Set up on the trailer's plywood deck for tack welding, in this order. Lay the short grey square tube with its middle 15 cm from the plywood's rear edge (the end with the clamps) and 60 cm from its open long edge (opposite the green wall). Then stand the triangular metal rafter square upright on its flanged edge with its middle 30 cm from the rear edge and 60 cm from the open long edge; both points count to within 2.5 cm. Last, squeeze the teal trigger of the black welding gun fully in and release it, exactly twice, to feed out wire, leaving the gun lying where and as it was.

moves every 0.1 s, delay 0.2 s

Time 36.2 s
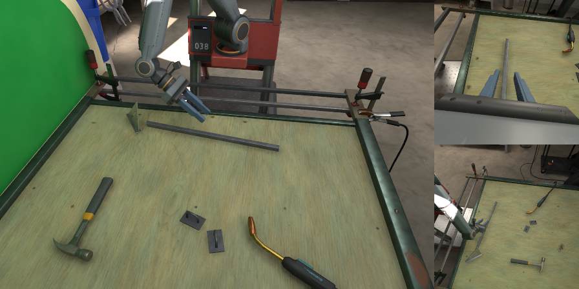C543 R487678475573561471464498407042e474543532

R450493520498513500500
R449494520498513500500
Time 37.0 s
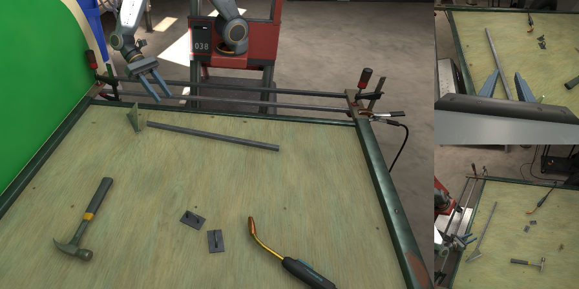C543 R445671493556559442432493427046e463543554

R448494520498514502500
R450495520499513502500
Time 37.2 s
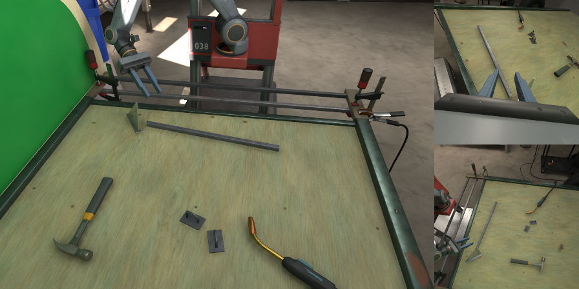C543 R434670498549558435425491435046e461544558

R457504513499512501500
R466516504499510501500
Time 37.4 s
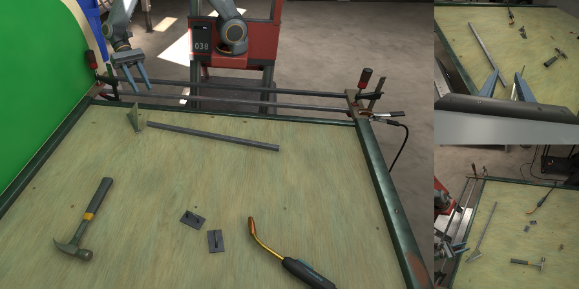C543 R424669502542558430419489443046e458545562

R481522496499506501500
R495518493500503501500
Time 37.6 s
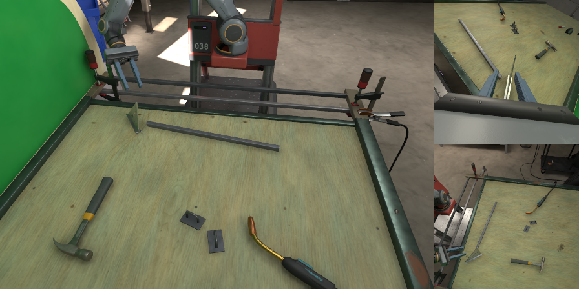C543 R416669505537558427415489448046e457546563

R501511494
hold
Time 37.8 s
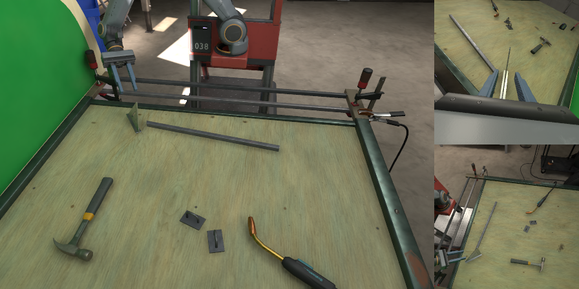C543 R412675504533557425413488453046e452550563

hold
hold
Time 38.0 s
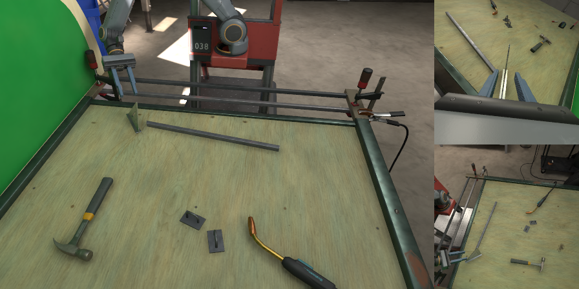C543 R412676503532558425413488453046e451550563

R503505495
R506511489
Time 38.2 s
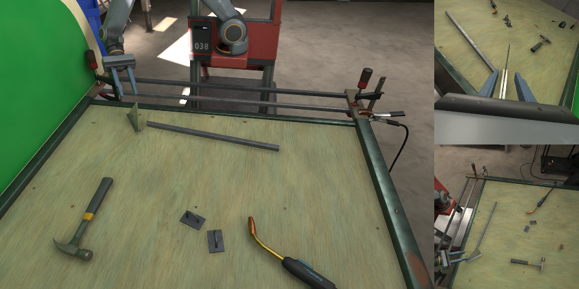C543 R412676503532558425412488453046e451550563

R509518482
R511523477
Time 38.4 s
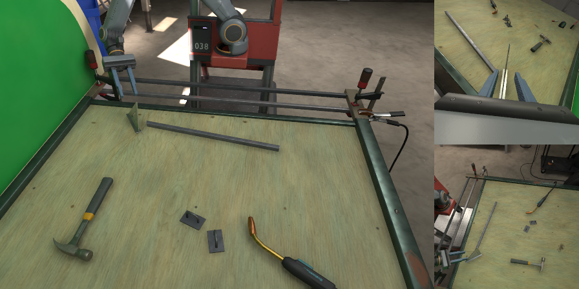C543 R412677502532558425412488453046e451550562

R513525473
R512524473
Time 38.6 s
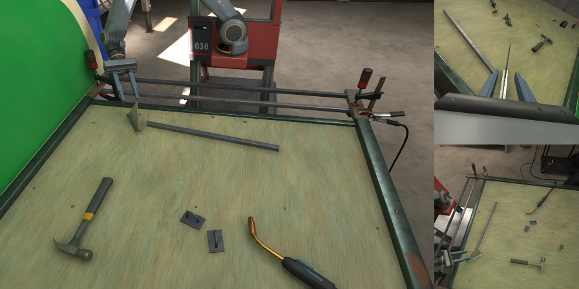C543 R415682497532558425413488453046e448553558

R511519477
R509514482
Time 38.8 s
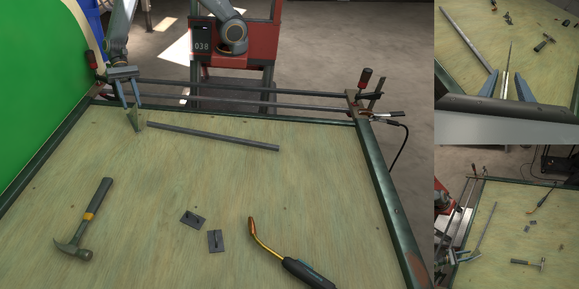C543 R417687491532558425413488453046e446556554

R506510488
R504507491
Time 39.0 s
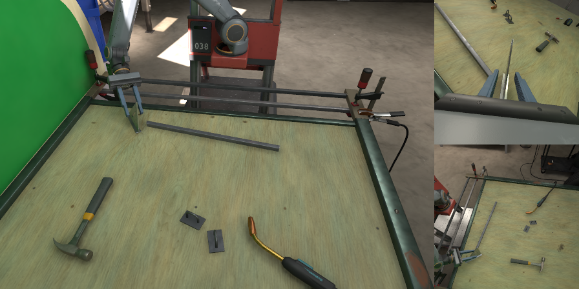C543 R419691487532558425413488453046e445557551

R502503495
hold
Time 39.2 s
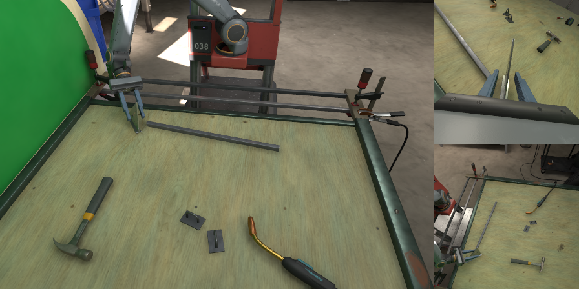C543 R420693485532558425413488453046e445558550

hold
R500500500500501500460
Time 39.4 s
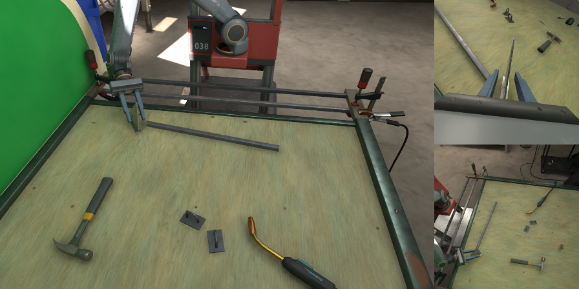C543 R421694484532558425413488453046e444559549

R500500500500500500460
R500500500500500500460
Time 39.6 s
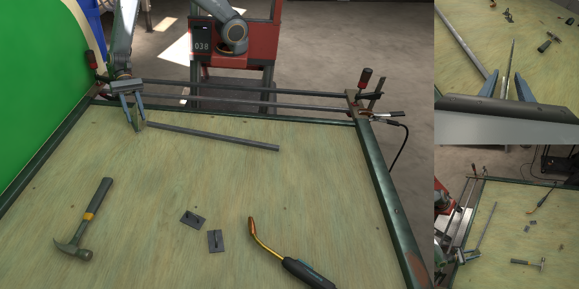C543 R421694483532558425412488453046e444559549

hold
hold
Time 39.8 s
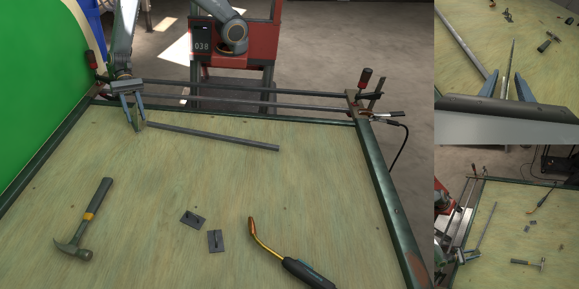C543 R421694483532558425412488454046e444559549

R500500500500500500468
hold
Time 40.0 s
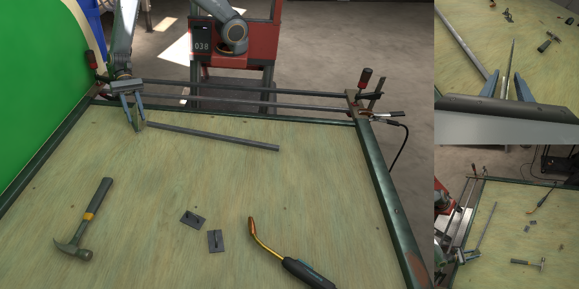C543 R421694483532558425412488454032e444559549

hold
hold
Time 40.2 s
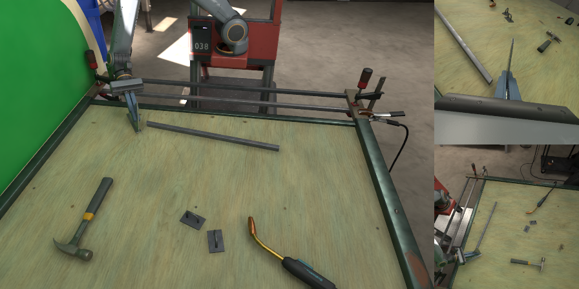C543 R421694483532558425412488454004e444559549

hold
R500499500
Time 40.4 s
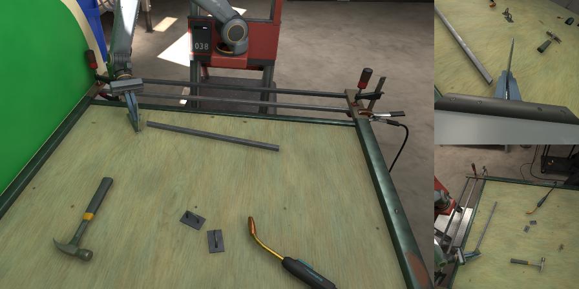C543 R421694483532558425412488454004e444559549

R500495500
R500489500
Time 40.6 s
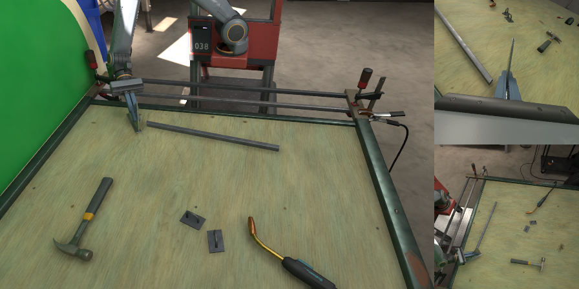C543 R421694483532558425412488454004e444559549

R499482501
R499479500
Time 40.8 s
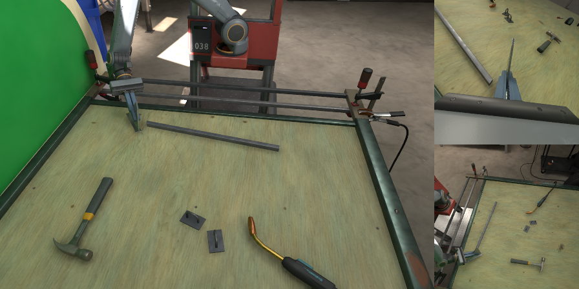C543 R421693483532558425412488454004e445558550

R500481500
R501485500
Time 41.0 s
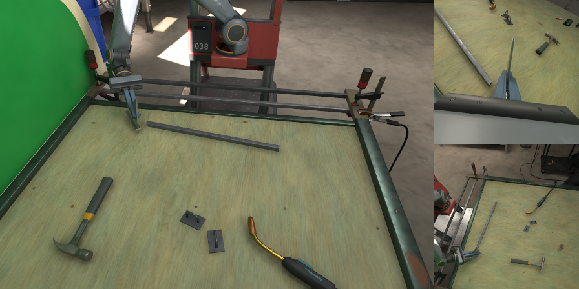C543 R420689484531558425412488454004e447556550

hold
R500497500
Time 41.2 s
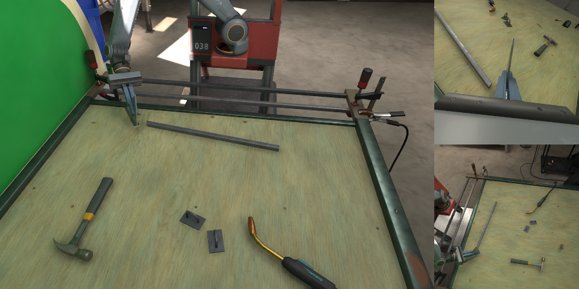C543 R421685483532558425412488454004e450553551

hold
hold
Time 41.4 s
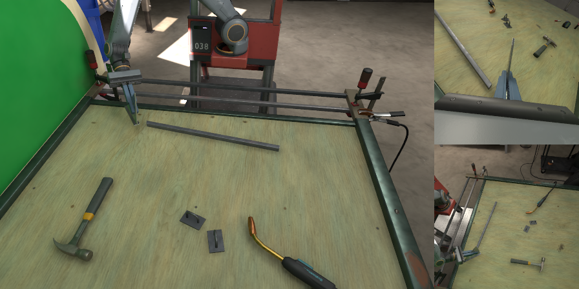C543 R421684483532558425412488454004e451552551

R507500495500499500500
R515500490500498500500
R526500483500496500500
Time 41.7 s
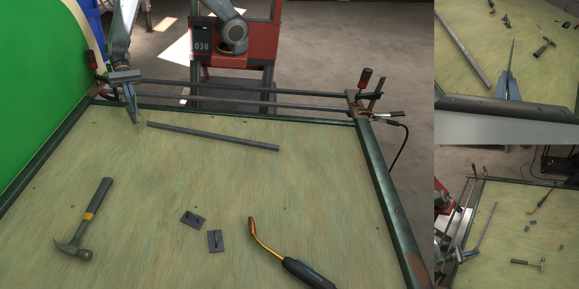C543 R421684483532558425412488454004e451552551

R535499477500494500500
R542499472500493500500
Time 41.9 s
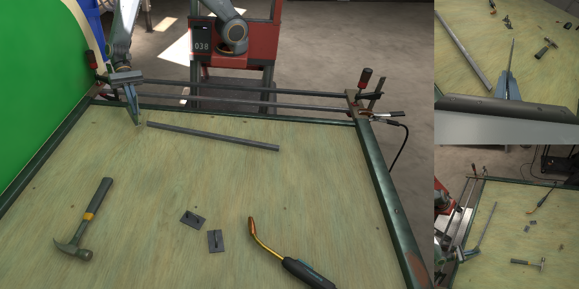C543 R424684481533558425413488452004e452552550

R545499470500493500500
R547500469500493500500
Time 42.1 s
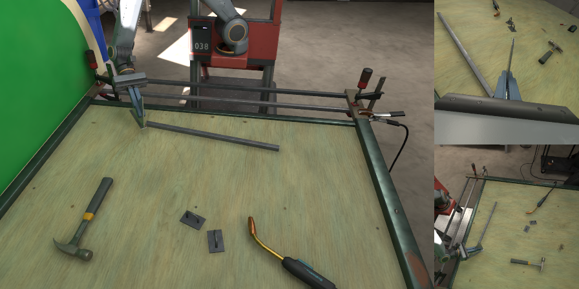C543 R433684475537558427416488448004e456550544

R547500469499493500500
R547500470499493500500
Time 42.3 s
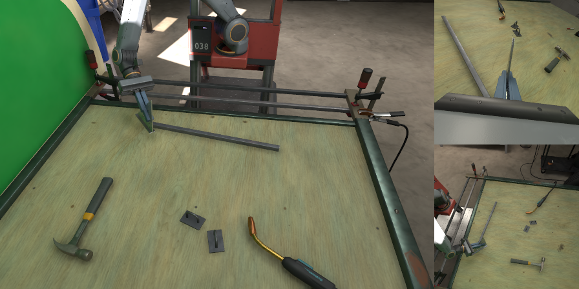C543 R443684468540558429419488443004e460549539

R547499469500492500500
R547499468500492500500
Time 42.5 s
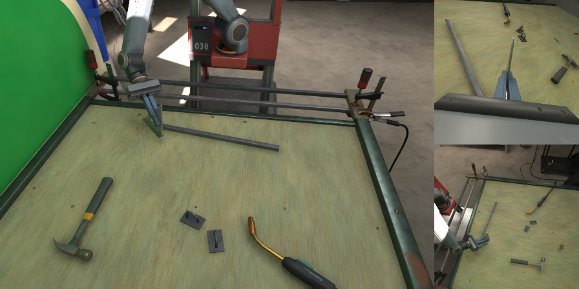C543 R452684461544558431422487439004e463549534

R547499468500493500500
R547500470499493499500
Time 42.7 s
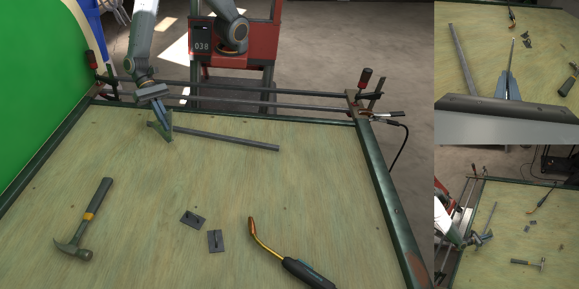C543 R462684454548558434425487435004e467548528

R546499470499493499500
R546500469500493500500
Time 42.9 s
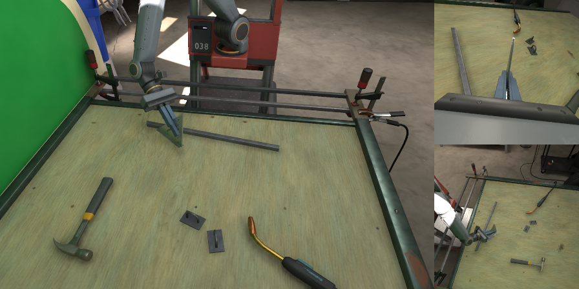C543 R470684449550558436428487432004e470548526

R546500469500493500500
R543504471500493500500
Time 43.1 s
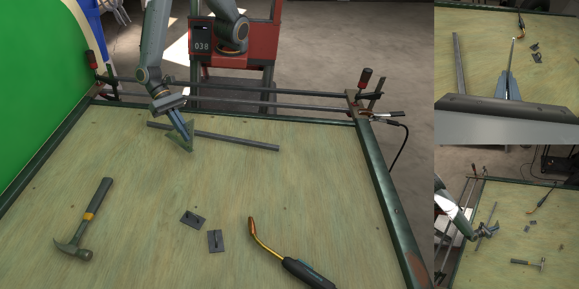C543 R479684442554558439432488428004e473549521

R538510475499494500500
R526516482499496499500
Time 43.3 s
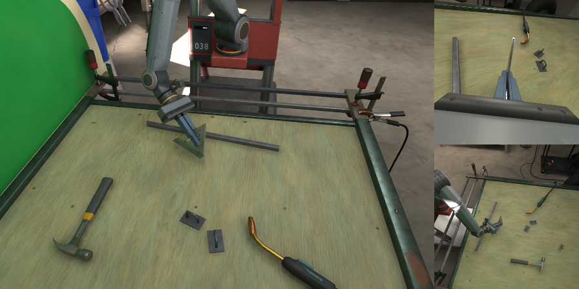C543 R489684435557558442436488425004e478549516

R513520491500498499500
R504517497
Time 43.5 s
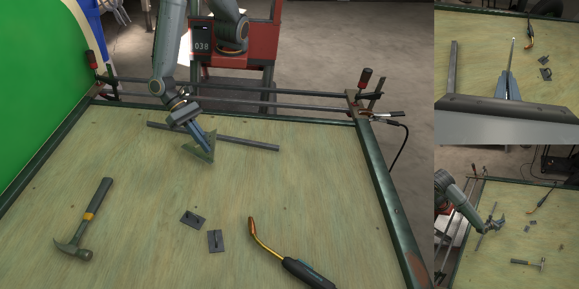C543 R497686429560558445439487422004e481551511

R501513499
R500507500
